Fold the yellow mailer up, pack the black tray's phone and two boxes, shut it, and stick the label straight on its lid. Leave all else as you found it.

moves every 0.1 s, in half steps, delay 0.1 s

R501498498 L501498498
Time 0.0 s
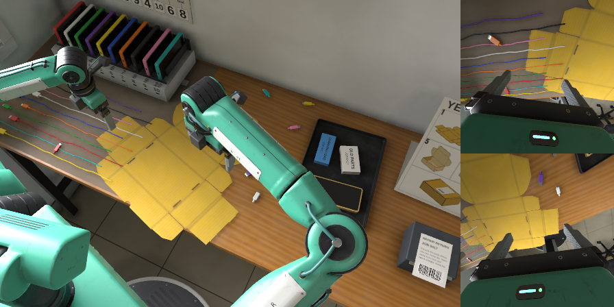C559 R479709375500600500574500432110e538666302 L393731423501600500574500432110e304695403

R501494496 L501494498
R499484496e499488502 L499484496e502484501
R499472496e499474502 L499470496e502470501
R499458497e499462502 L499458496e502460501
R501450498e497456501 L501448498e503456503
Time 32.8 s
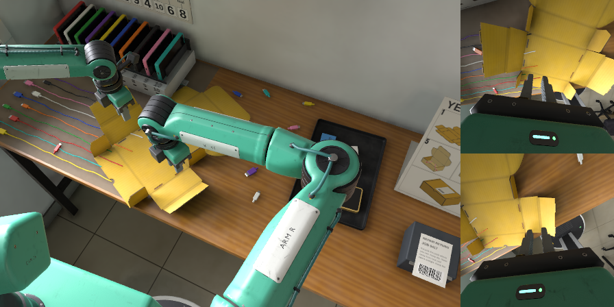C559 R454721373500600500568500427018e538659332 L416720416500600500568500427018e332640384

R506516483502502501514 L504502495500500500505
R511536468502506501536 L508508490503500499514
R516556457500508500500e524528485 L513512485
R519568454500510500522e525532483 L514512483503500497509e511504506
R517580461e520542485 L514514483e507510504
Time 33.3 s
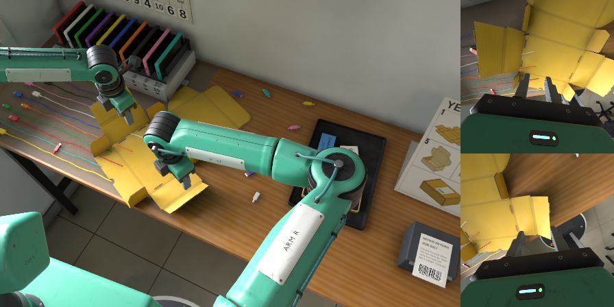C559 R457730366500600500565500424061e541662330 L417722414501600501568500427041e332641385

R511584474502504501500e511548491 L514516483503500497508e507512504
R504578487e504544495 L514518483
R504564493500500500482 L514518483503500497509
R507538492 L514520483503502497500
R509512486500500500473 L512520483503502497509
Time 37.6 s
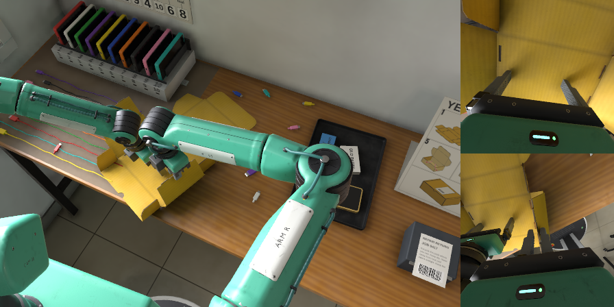C559 R452731373500600499568500427014e536664334 L429760401510599509568500427108e343659390

R501496498502498501504
R501486498
R501474498
R500456500
R500446500
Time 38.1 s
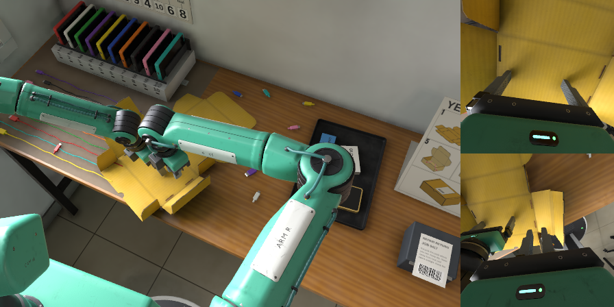C559 R452726372500600500569500428018e537661333 L429760401510599509568500427108e343659390

R501462498
hold
hold
hold
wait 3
R478510478501500503496e494500504
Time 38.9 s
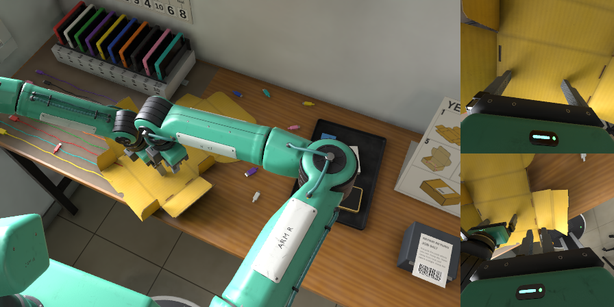C559 R452721372500600500569500427018e537659333 L429760401510599509568500427108e343659390

R453524457505500504491
R430538437507500504500
R417546425506500506492
R413552419506500506500
R418558423506500506500
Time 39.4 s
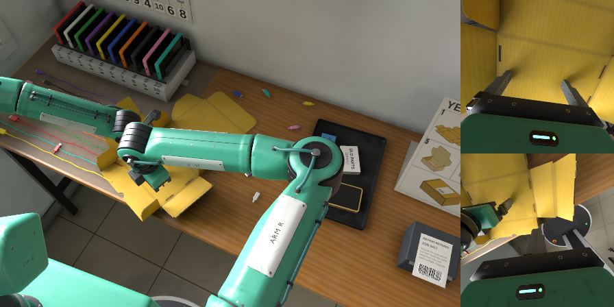C559 R436730358496600505569506428000e528664339 L429760401511599509568500427108e343659391

R434574438504500506500
R454588455
R476588475
R494574492
R507542504502500501500
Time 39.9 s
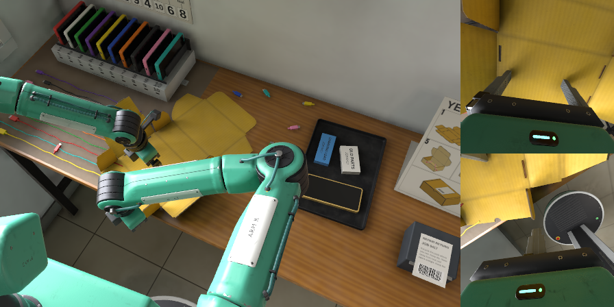C559 R423749346493600507568510428000e518677342 L429760401511599509568500427108e343659391

R513512511
R515492511
R511480510
R513472511
R517466514
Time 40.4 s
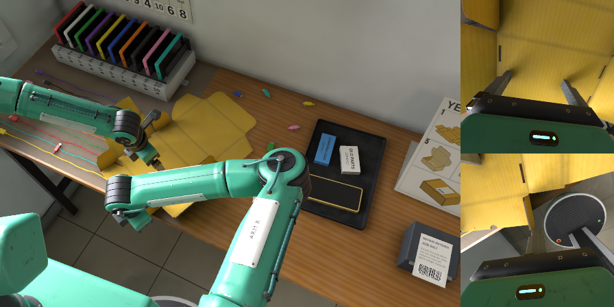C559 R425753348493599508568511428000e520678341 L429760401511599509568500427108e343659391

R523466520
R528468524
R534472530
R539478536
R540486538
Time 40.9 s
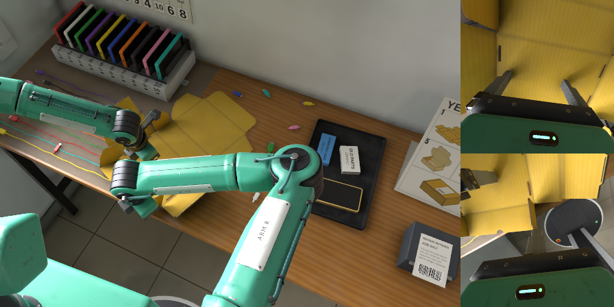C559 R431745353492599508569511428000e526672339 L429760401511599510568500427108e343659391

R542496539
R539504534
R534512530
R529518526
R524522518
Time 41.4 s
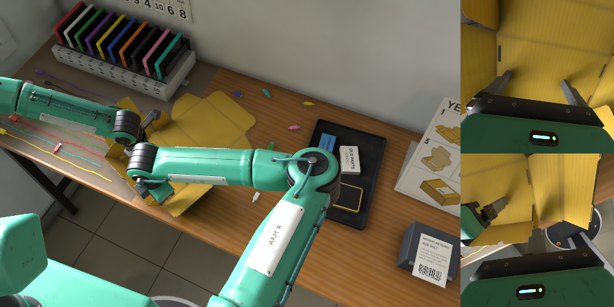C559 R440743362492599508569511428000e533670335 L429760401511599510568500427108e343659391

R514520509 L499514497
R506516502498500499500
hold
hold
R509492505
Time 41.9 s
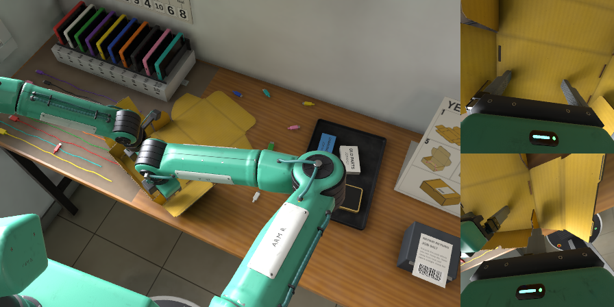C559 R443744365492599508568511428000e535671334 L429760401511599510568500427108e343659391

R524474518
R548468545
R571476565
R587484581e533486477
R592492585e528490480
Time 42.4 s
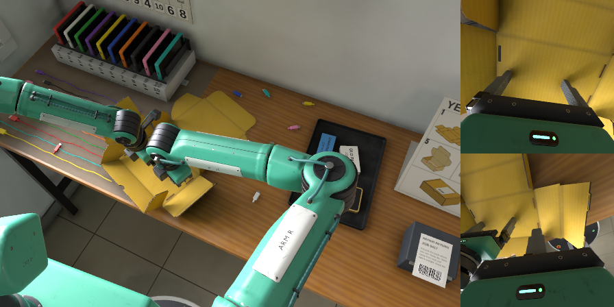C559 R453739374493599508568511428000e540667331 L429760401510599509568500427108e343659391

R594500587
R590508584
R573536568
R553564549
R529576526
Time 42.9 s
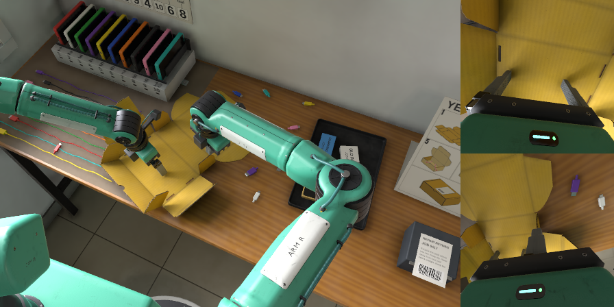C559 R476741397492599508568511428000e545668327 L429760401510599509568500427108e343659390

R510570509
R494544494
R487514487
R487490487503500497500
R489480488506500496500
